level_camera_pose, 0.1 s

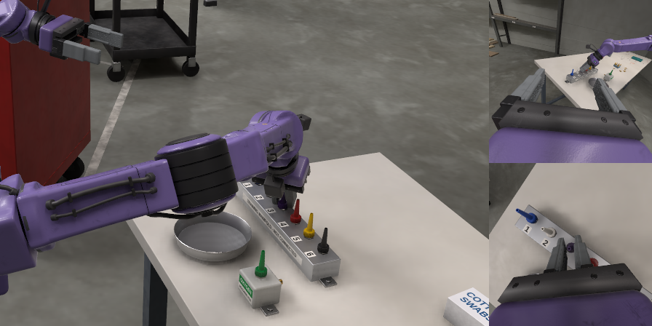R 136 759 1312, 18 85 49, 94 -1 -33, 19. L -230 577 1538, 95 10 -29, -29 0 -96, 94. Camera 819, 4 47 88, 100 -8 0
R534690578518585549594499467019 L443644634595510471471500404094

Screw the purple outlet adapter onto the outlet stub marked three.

R534690578535585539575499434000 L443644635595510471471500404094
